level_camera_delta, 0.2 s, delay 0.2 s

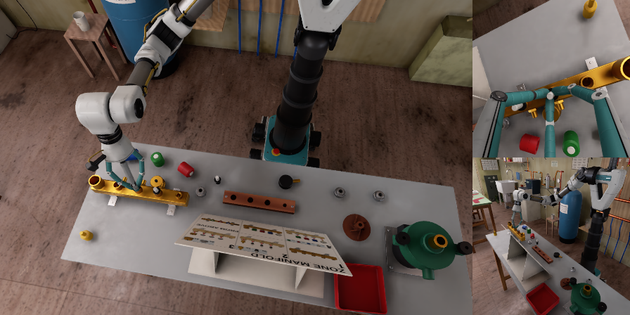R -321 846 328, 5 96 -29, -48 28 83, 5, tips 0 -10 198, 10 2 197, -7 1 196. Base. Camera 947, -1 89 45, 100 2 0

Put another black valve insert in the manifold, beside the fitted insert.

R501520500502500499501t500515495i479493493m517493495 B500500500
